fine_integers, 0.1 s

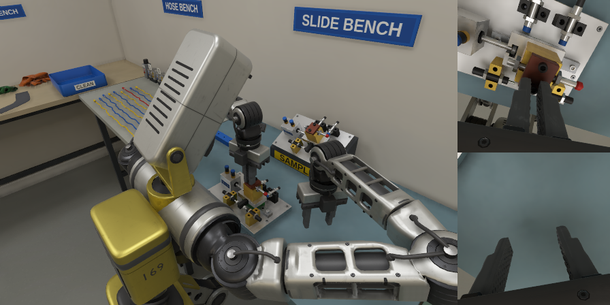R 340 -180 87, 0 0 -100, 85 -53 0, 50. L 294 32 128, 0 0 -100, 14 -99 0, 9. Base. Camera -136 -461 659, 49 67 -55, 78 -62 -6
33964,-18023,8686,-27444,-15252,-39,5015,29393,3239,12754,31306,2225,-28,876,0,0,0

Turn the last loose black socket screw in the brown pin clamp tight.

33955,-17999,8708,-27446,-15252,-41,5015,29300,3196,12754,30794,-6102,-54,0,2,2,-2
